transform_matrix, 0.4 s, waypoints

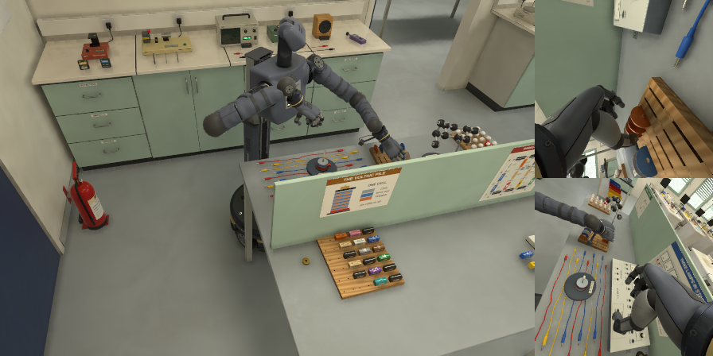R 358 -210 349, -6 9 -99, 84 54 0, 40, tips 15 9 116, 15 85 117, 7 43 74, -10 40 66, -22 39 60. L 669 186 72, 47 51 -72, -74 67 0, 38, tips 15 -10 124, 15 -83 125, 6 -43 74, -10 -40 66, -22 -39 59. Base. Camera 1008 -1283 1238, -45 56 -70, 76 65 3
right matrix: -0.538 0.841 -0.061 0.358 0.836 0.541 0.094 -0.210 0.112 -0.001 -0.994 0.349; gripper: 0.040; thumb: 0.015 0.009 0.116; index: 0.015 0.085 0.117; middle: 0.007 0.043 0.074; ring: -0.010 0.040 0.066; little: -0.022 0.039 0.060
left matrix: -0.481 -0.740 0.471 0.669 -0.533 0.673 0.513 0.186 -0.696 -0.004 -0.718 0.072; gripper: 0.038; thumb: 0.015 -0.010 0.124; index: 0.015 -0.083 0.125; middle: 0.006 -0.043 0.074; ring: -0.010 -0.040 0.066; little: -0.022 -0.039 0.059
base: 0.000 0.000 0.000

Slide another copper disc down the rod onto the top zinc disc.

right index: 0.015 0.086 0.117; middle: 0.007 0.043 0.075; little: -0.021 0.039 0.059
left matrix: -0.481 -0.740 0.470 0.668 -0.534 0.673 0.512 0.186 -0.695 -0.005 -0.719 0.046; thumb: 0.015 -0.011 0.124; ring: -0.010 -0.040 0.067; little: -0.021 -0.039 0.059
